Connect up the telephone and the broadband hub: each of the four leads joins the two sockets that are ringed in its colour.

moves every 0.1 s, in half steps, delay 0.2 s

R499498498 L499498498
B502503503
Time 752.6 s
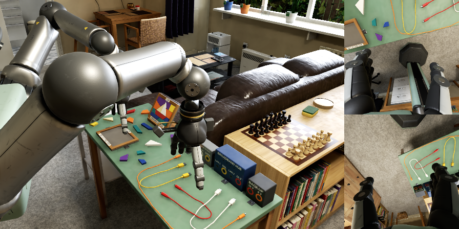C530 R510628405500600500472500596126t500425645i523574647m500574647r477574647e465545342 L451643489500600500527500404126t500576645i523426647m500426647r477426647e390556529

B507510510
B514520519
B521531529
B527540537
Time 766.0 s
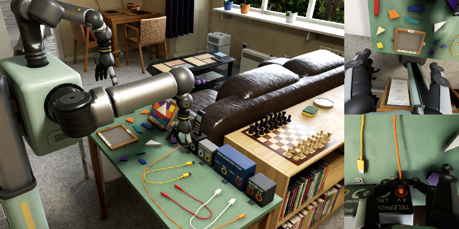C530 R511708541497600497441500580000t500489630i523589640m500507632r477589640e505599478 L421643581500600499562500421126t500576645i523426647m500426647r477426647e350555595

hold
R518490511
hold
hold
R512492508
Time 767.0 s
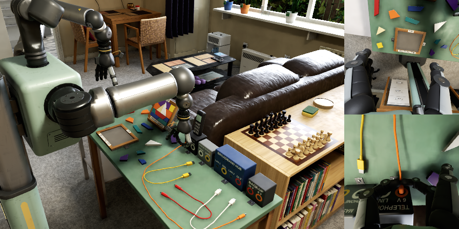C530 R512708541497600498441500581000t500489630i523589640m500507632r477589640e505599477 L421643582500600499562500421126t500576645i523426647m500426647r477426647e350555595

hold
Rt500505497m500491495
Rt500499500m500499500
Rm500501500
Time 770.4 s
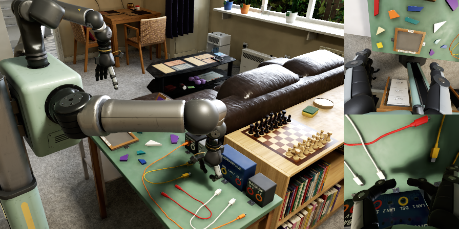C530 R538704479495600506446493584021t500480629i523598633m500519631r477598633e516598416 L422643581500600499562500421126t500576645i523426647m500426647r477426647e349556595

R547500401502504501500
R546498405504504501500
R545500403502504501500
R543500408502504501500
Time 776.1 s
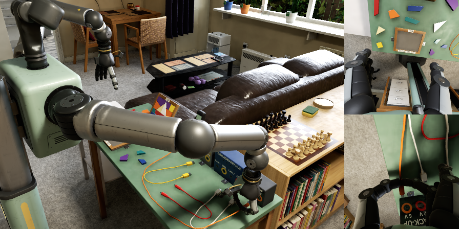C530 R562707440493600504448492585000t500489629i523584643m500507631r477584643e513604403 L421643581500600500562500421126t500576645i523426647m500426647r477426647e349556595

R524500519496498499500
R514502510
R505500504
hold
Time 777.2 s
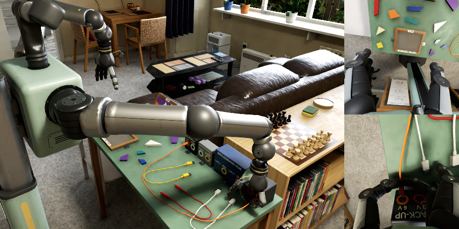C530 R571708447491599493443501582000t500489629i523578645m500507631r477578645e517606421 L422643581500600499562500421126t500576645i523426647m500426647r477426647e349556595

R500498500499502504500
R503500503496502505500
R505502506496502507500
R505500504496502507500
R503498503
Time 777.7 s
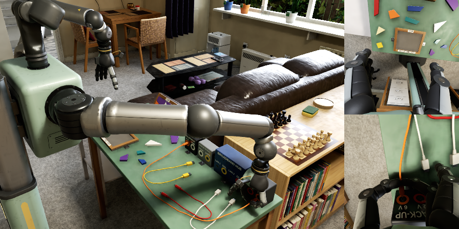C530 R572708448488599492443500582000t500489629i523578645m500507631r477578645e517607425 L422643581500600499562500421126t500576645i523426647m500426647r477426647e349556595

R501496504
R501496502
R503498503
R503498503504498495500
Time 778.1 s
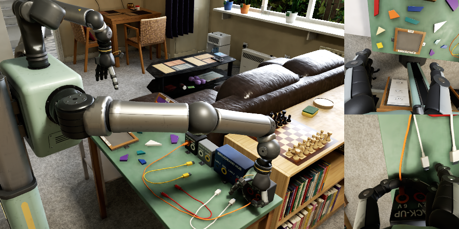C530 R573709449485598490444500583000t500489629i523578645m500507631r477578645e518609433 L422643582500600499562500421126t500576645i523426647m500426647r477426647e349556595

R505496504507498490500
R505496504508498488500
R505496506508496488500
R506494508510496488500
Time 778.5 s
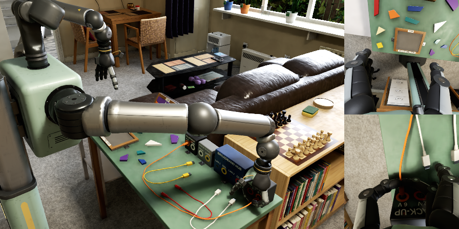C530 R574708449489599492443500582000t500489629i523578645m500507631r477578645e518608429 L422643581500600499562500421126t500576645i523426647m500426647r477426647e349556595

R507492510509498490500
R505492510506500493500
hold
hold
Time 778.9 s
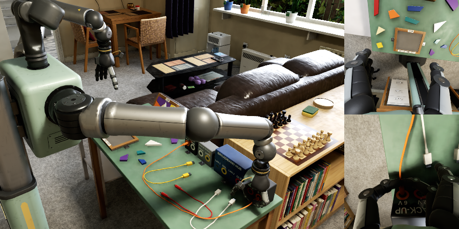C530 R575709449496600497441500581000t500489629i523578645m500507631r477578645e517606419 L422643581500600499562500421126t500576645i523426647m500426647r477426647e349556595

hold
hold
hold
R505492510
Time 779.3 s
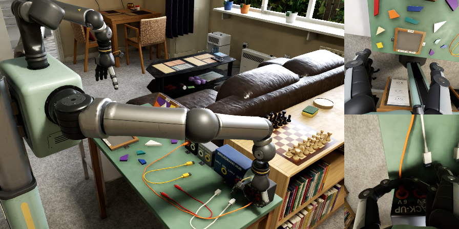C530 R575708449497600498441500581000t500489629i523578645m500507631r477578645e517606418 L422643581500600499562500421126t500576645i523426647m500426647r477426647e350556595

R509492513
R510492515
R510490517
R512490518
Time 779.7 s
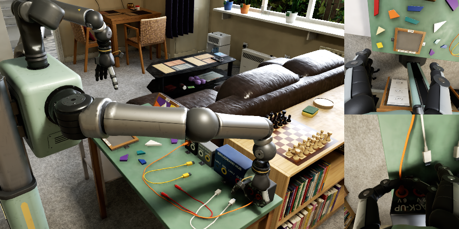C530 R575708450497600498441500581000t500489629i523578645m500507631r477578645e517606419 L422643581500600499562500421126t500576645i523426647m500426647r477426647e349556595

R513492518
R513492518
hold
hold
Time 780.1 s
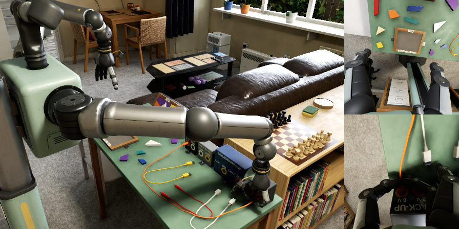C530 R575708450497600498441500581000t500489630i523578645m500507631r477577645e517607421 L421643581500600500562500421126t500576645i523426647m500426647r477426647e350556595

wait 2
R509492513
R502494507
R498496501501500498500
R494496498
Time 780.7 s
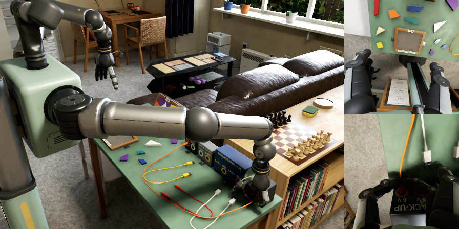C530 R575708450497600498441500581000t500489630i523578645m500507631r477577645e517607420 L421643581500600499562500421126t500576645i523426647m500426647r477426647e350556595

R494496498
hold
hold
hold
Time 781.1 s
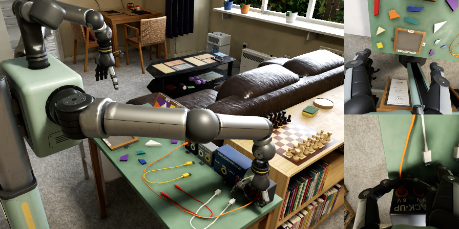C530 R575708450498600499441500581000t500489630i523578645m500507631r477577645e517606418 L422643581500600499562500421126t500576645i523426647m500426647r477426647e349556595

Rt500507495m500488492
Rt500503499m500496498
Rt500499500m500501500
hold
Rt500499500
Rt500498500m500502500
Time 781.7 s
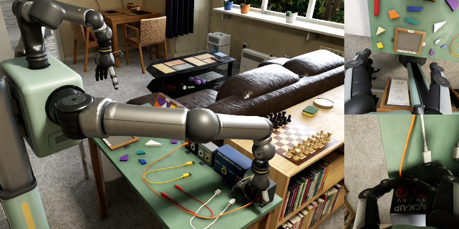C530 R575708450498600499441500581001t500489630i523578645m500507631r477577645e516606417 L422643581500600499562500421126t500576645i523426647m500426647r477426647e349556595

Rt500496500i500507497m500505500r500507497
Rt500494499i500513493m500507499r500513493
Ri500514492m500507499r500518490
Rt500497499i500513491r500516490
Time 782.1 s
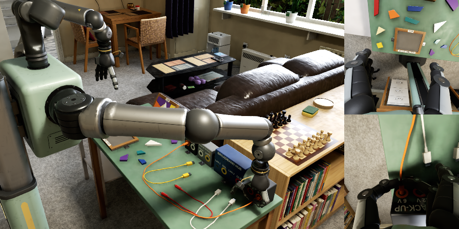C530 R575708450498600499441500581006t500486630i523581643m500510631r477581644e516606417 L422643581500600499562500421126t500576645i523426647m500426647r477426647e349556595

Ri500511492m500502500r500512491
Ri500508494r500507494
hold
Ri500504498r500503497
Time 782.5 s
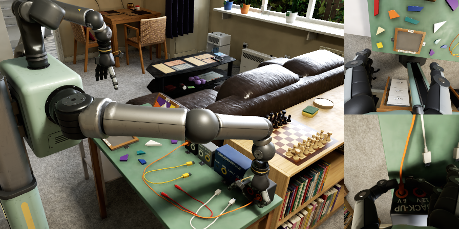C530 R575708450498600499441500581015t500483629i523595635m500515630r477598634e516606417 L422643581500600499562500421126t500576645i523426647m500426647r477426647e349556595

Ri500503498
Ri500503498
hold
R494496498
R483482493
R470468489500496500500t500499500m500501500
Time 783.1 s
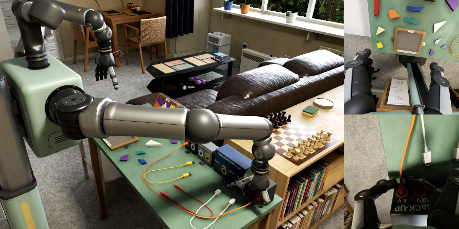C530 R575708450498600499441500581015t500482629i523603629m500516631r477602629e516606417 L422643581500600499562500421126t500576645i523426647m500426647r477426647e349556595

R452472494502480501500
R434486504504460501500
R419494514503444503500m500501500e486486454
R407498521503436503500e486486463
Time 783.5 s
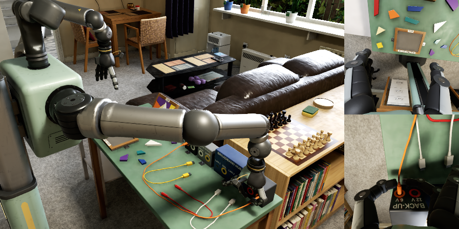C530 R569704448498600499436499577016t500482629i523603629m500516631r477602629e514603409 L422643581500600499562500421126t500576645i523426647m500426647r477426647e349556595

R402500522503434503500
R398500521503432505500
R400498521503434505500
R402500522501434504500
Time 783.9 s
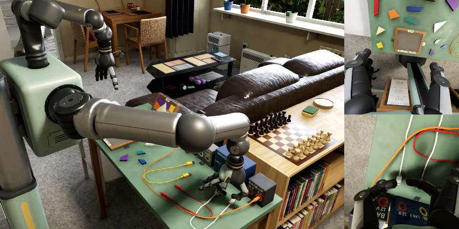C530 R550704452497600500409497540017t500482628i523603629m500517631r477602629e511601399 L422643581500600499562500421126t500576645i523426647m500426647r477426647e350556595

R400500521500434506500
R403500520500434506500e504494509
R403500520500434506500e507490519
R402500522501434504500
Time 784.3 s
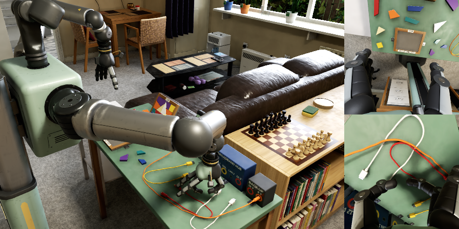C530 R528704457494600498401493491018t500482628i523603629m500517631r477602629e509601396 L422643581500600499562500421126t500576645i523426647m500426647r477426647e350556595

R402500522499436504500
R407500519498438506500
R425500516498450506500
R447500510499466504500
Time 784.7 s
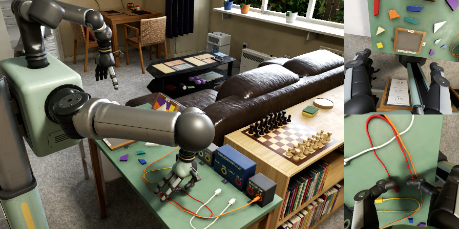C530 R507704461493600494418491444018t500482628i523603629m500517631r477602629e511599400 L422643581500600499562500421126t500576645i523426647m500426647r477426647e350556595

R472498504499482502500
R489498501
hold
hold
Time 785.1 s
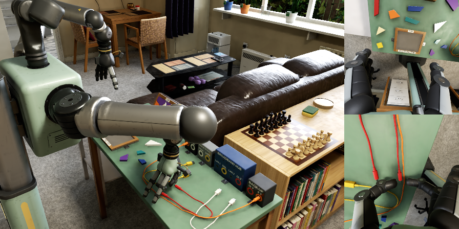C530 R495704464492599491437488424018t500482628i523603629m500517631r477602629e514599407 L422643582500600499562500421126t500576645i523426647m500426647r477426647e350556595

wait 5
R499500498
hold
hold
hold
R502518499501498498500e503502511
R506538500
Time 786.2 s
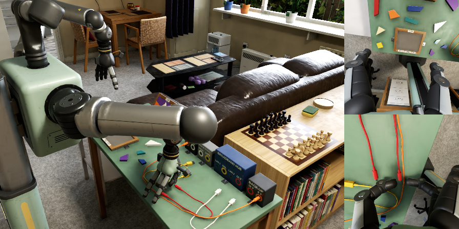C530 R495705464492599491437488424018t500482628i523603629m500517631r477602629e514599407 L422643581500600499562500421126t500576645i523426647m500426647r477426647e350556595

R504546501e506528514
R502542501e504536507
R500534500e503530505
R499524498
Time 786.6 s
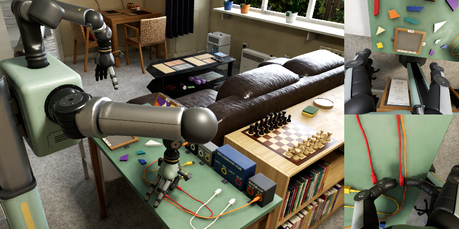C530 R496711464493599491437488423018t500482628i523603629m500517631r477602629e514602409 L422643581500600499562500421126t500576645i523426647m500426647r477426647e350556595

R498512499
hold
R498498499
Rt500502500m500498500
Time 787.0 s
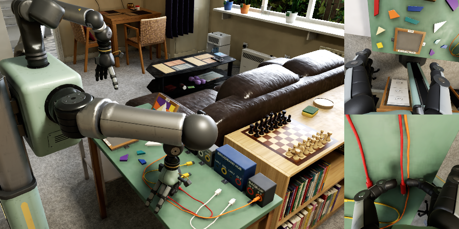C530 R496717464493599491437488423018t500482628i523603629m500517631r477602629e515606410 L422643581500600499562500421126t500576645i523426647m500426647r477426647e350556595

Rt500505500m500495500
hold
Rm500495500
Rt500503500m500495500
Rt500503500m500495500
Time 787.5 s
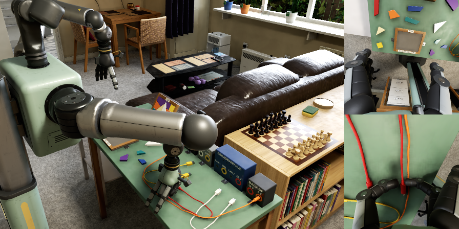C530 R496717464493599491437488423010t500485628i523603629m500513631r477602629e515606410 L422643581500600499562500421126t500576645i523426647m500426647r477426647e350556595

Rt500503500m500495500
Rt500504500m500495500
Rt500504500m500499500
Rt500500499m500498498
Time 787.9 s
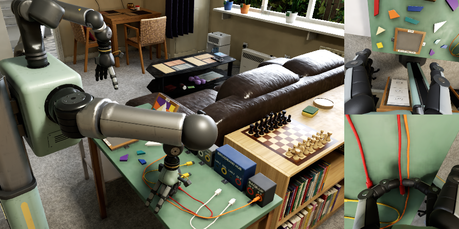C530 R496717464493599491437488423002t500488629i523603629m500508631r477602629e515606410 L422643581500600499562500421126t500576645i523426647m500426647r477426647e350556595

Rt500502498i500498502m500494496r500498502
Rt500501498i500497503r500497503
Rt500503498i500496504m500493497r500496503
Rt500504498i500496504m500493496r500494504
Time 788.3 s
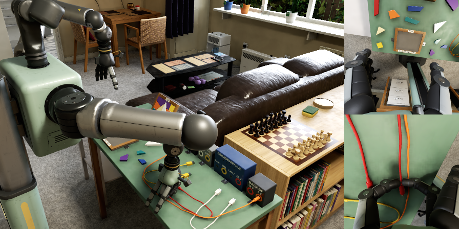C530 R496717464493599491437488423001t500489629i523602629m500507631r477602629e515606410 L422643581500600499562500421126t500576645i523426647m500426647r477426647e350556595

Ri500496503m500492496r500494505
R498498499t500505497i500496503m500492495r500496503
R498488499t500506497i500497503m500491495r500496503
R501472498500502500500i500495504m500490494r500494504
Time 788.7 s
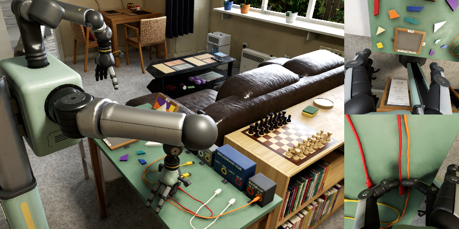C530 R496717464493599491437488423000t500489629i523597634m500506631r477596634e515606410 L422643581500600499562500421126t500576645i523426647m500426647r477426647e350556595

R514452494500510500500
R529436487500518500500t500507496i500497502m500488493r500495504
R540426482500526500500t500508495m500487492r500494504
R550420479500532500500i500499500r500493504
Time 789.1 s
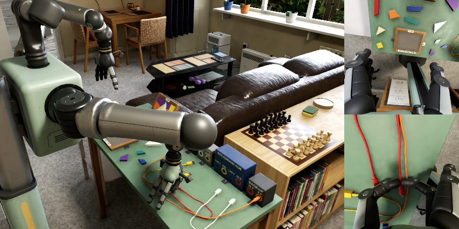C530 R498710463492599491434488426000t500489629i523592638m500506631r477590638e514604407 L422643581500600499562500421126t500576645i523426647m500426647r477426647e350556595

R554418478498534499500t500509495m500486491
R554418480498534499500i500501499r500495503e482464468
R554416480500534500500r500495503e481458478
R554418480500534500500e484460485
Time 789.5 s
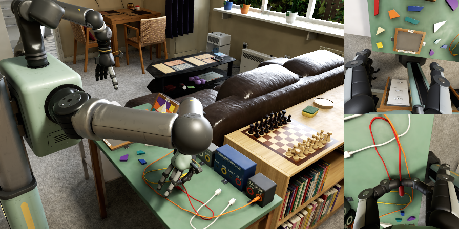C530 R509693459490599494418488444000t500489629i523587642m500506631r477583642e509599396 L422643581500600499562500421126t500576645i523426647m500426647r477426647e350556595

R551418483498534499500e487452494
R547416489500534500500t500509494i500503498m500485490r500499500e485438502
R545410494504540501500e480438496
R544406498508548502500e477446491
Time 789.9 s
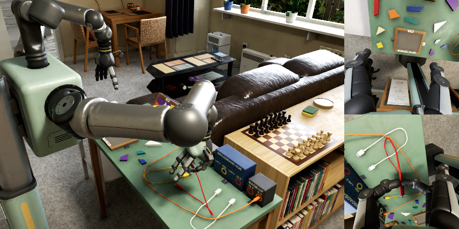C530 R521675455489599496406488467000t500489629i523585642m500506631r477579645e505590391 L422643581500600499562500421126t500576645i523426647m500426647r477426647e350556595

R540404505512550501500r500499500e477454491
R537404510513552499500e477458491
R536402512513554498500e477460493
R533402514513552498500e478462496
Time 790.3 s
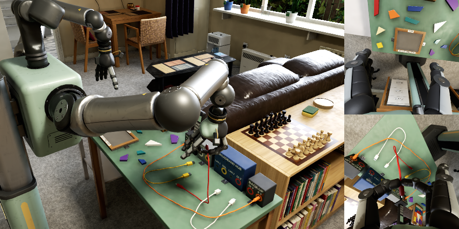C530 R531654456488599508401488501000t500489629i523585643m500506631r477578645e500578389 L422643581500600499562500421126t500576645i523426647m500426647r477426647e350556595

R532404513514550496500e480466496
R533402514512552493500e480466498
R533404514512552493500e480466503
R533402516513554491500e481462509
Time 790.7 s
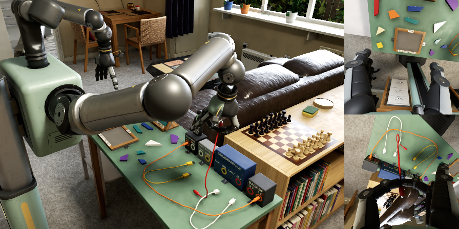C530 R539633459497598522408488538000t500489629i523585643m500506631r477578645e495570387 L422643581500600499562500421126t500576645i523426647m500426647r477426647e350556595

R531404515511552491500e482460513
R529408515509548490500e484460518
R524424511507540491500e488464519
R516446509504530493500e491474516
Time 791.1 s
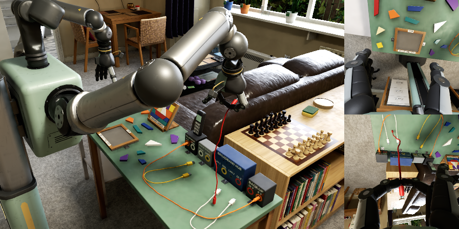C530 R547612462513595529430488570000t500489629i523585643m500506631r477578645e490562388 L422643581500600499562500421126t500576645i523426647m500426647r477426647e350556595

R507472504e495486511
R500490500501504498500
R498498499
hold
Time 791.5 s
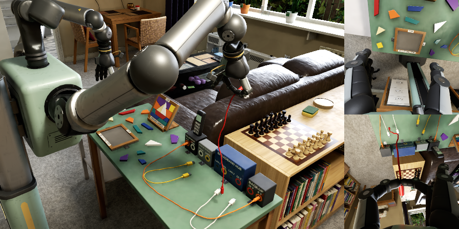C530 R551603464521594528443489581000t500489629i523585642m500506631r477578645e488557391 L422643581500600499562500421126t500576645i523426647m500426647r477426647e350556595

hold
hold
hold
R496498499
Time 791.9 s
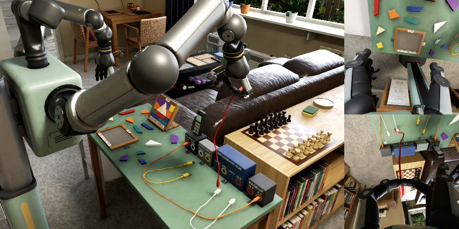C530 R551602464522593528443489581000t500489629i523585642m500506631r477578645e488557391 L422643581500600499562500421126t500576645i523426647m500426647r477426647e350556595

hold
hold
hold
R496498501
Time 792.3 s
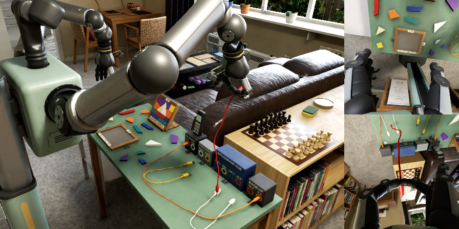C530 R551603464522593528443489581000t500489629i523585642m500506631r477578645e488557391 L422643581500600499562500421126t500576645i523426647m500426647r477426647e350556595

hold
hold
hold
hold
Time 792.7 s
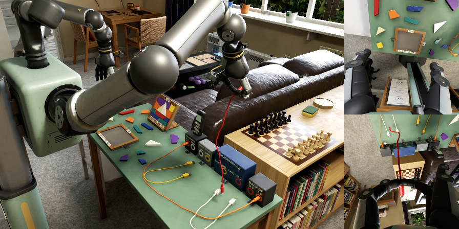C530 R550603464522593528443489581000t500489629i523585642m500506631r477578645e488557391 L422643581500600499562500421126t500576645i523426647m500426647r477426647e350556595

hold
hold
hold
hold
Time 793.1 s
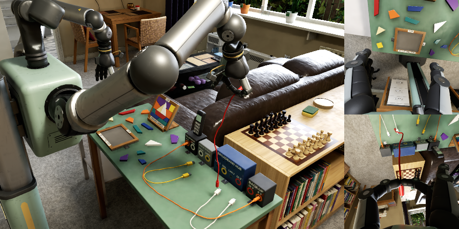C530 R550603464522593528443489581000t500489629i523585642m500506631r477578645e488557391 L422643581500600499562500421126t500576645i523426647m500426647r477426647e350556595

hold
hold
hold
hold
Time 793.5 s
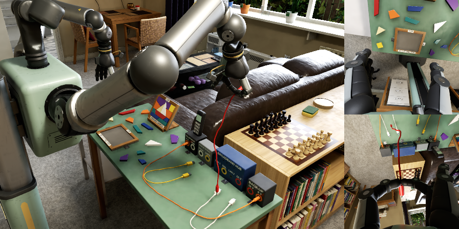C530 R550603464522593528443489581000t500489629i523586642m500506631r477578645e488557391 L422643581500600499562500421126t500576645i523426647m500426647r477426647e350556595

hold
hold
hold
hold
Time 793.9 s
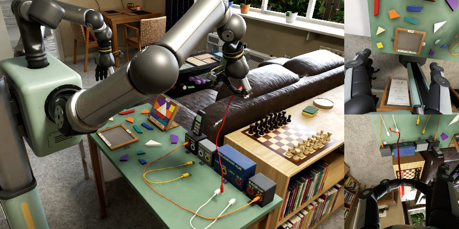C530 R550603464522593528443489581000t500489629i523586642m500506631r477578645e488557391 L422643581500600499562500421126t500576645i523426647m500426647r477426647e350556595

hold
hold
hold
hold
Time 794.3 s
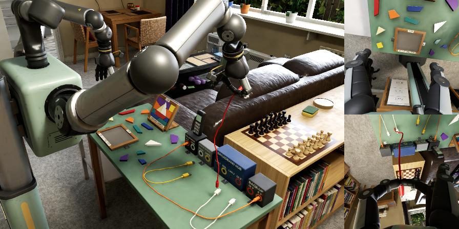C530 R550603464522593528443489581000t500489629i523586642m500506631r477578645e488557391 L422643581500600499562500421126t500576645i523426647m500426647r477426647e350556595

hold
hold
hold
hold
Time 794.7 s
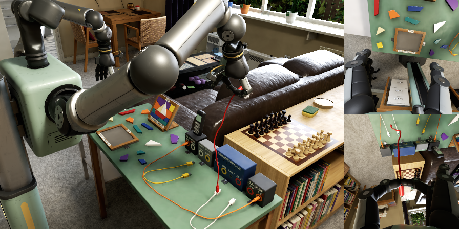C530 R550603464522593528443489581000t500489629i523586642m500506631r477578645e488557391 L422643581500600499562500421126t500576645i523426647m500426647r477426647e350556595

hold
hold
hold
hold
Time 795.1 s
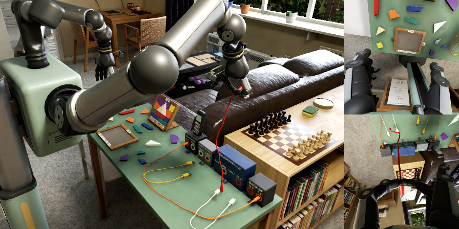C530 R550603464522593528443489581000t500489629i523586642m500506631r477578645e488557391 L422643581500600499562500421126t500576645i523426647m500426647r477426647e350556595

hold
hold
hold
hold
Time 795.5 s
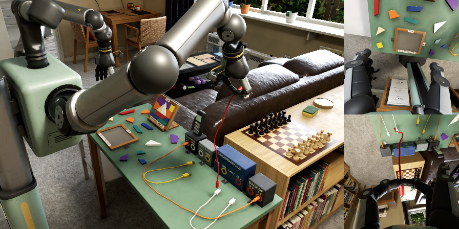C530 R550603464522593528443489581000t500489629i523586642m500506631r477578645e488557391 L422643581500600499562500421126t500576645i523426647m500426647r477426647e350556595

hold
hold
hold
hold
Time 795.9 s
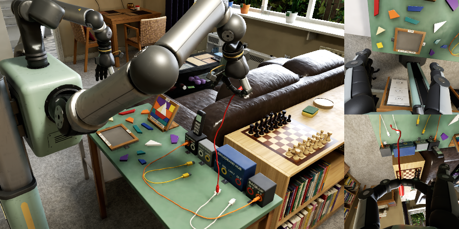C530 R550603464522593528443489581000t500489629i523586642m500506631r477578645e488557391 L422643581500600499562500421126t500576645i523426647m500426647r477426647e350556595

hold
hold
hold
hold
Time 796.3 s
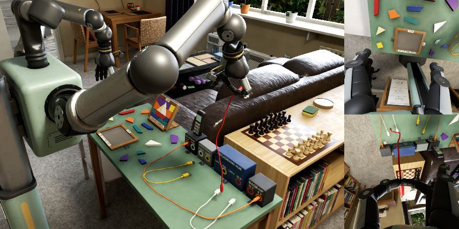C530 R550603464522593528443489581000t500489629i523586642m500506631r477578645e488557391 L422643581500600499562500421126t500576645i523426647m500426647r477426647e350556595

hold
hold
hold
hold
